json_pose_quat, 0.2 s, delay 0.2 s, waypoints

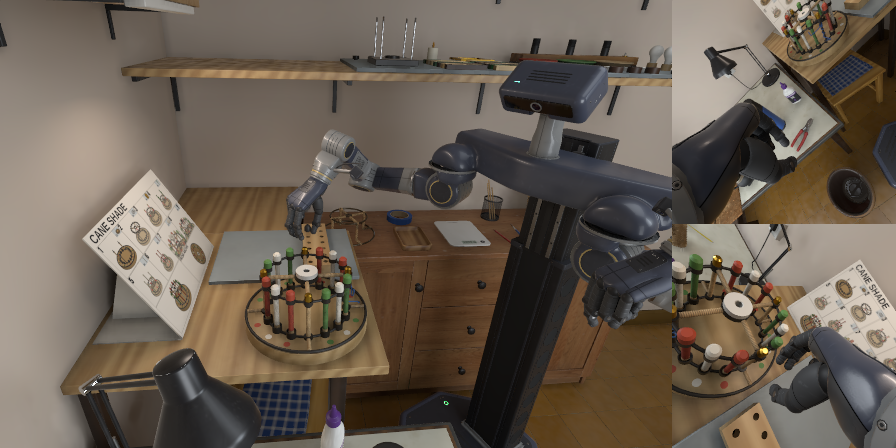R 475 -308 169, 0 -1 -100, 99 17 0, 29, tips 15 25 124, 24 69 125, 6 69 125, -10 41 65, -21 39 59. L 248 299 231, 0 -1 -100, -82 57 0, 7, tips 15 -31 125, 15 -62 125, 6 -44 74, -10 -41 66, -21 -39 59. Base. Camera 892 497 639, -48 -76 -44, -85 52 3
{"right": {"position": [0.475, -0.308, 0.169], "rotation": [0.002, 0.645, 0.764, -0.003], "gripper": 0.029, "thumb": [0.015, 0.025, 0.124], "index": [0.024, 0.069, 0.125], "middle": [0.006, 0.069, 0.125], "ring": [-0.010, 0.041, 0.065], "little": [-0.021, 0.039, 0.059]}, "left": {"position": [0.248, 0.299, 0.231], "rotation": [0.002, 0.462, -0.887, 0.002], "gripper": 0.007, "thumb": [0.015, -0.031, 0.125], "index": [0.015, -0.062, 0.125], "middle": [0.006, -0.044, 0.074], "ring": [-0.010, -0.041, 0.066], "little": [-0.021, -0.039, 0.059]}, "base": [0.000, 0.000, 0.000]}

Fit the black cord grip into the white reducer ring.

{"right": {"position": [0.453, -0.350, 0.157], "rotation": [0.002, 0.687, 0.727, -0.003], "gripper": 0.025, "thumb": [0.015, 0.026, 0.123], "index": [0.023, 0.069, 0.125], "middle": [0.006, 0.068, 0.125], "ring": [-0.010, 0.040, 0.066]}, "left": {"rotation": [0.004, 0.465, -0.885, 0.005], "gripper": 0.008, "thumb": [0.015, -0.032, 0.125], "index": [0.015, -0.063, 0.125], "middle": [0.006, -0.044, 0.075]}, "base": [0.000, 0.000, 0.001]}
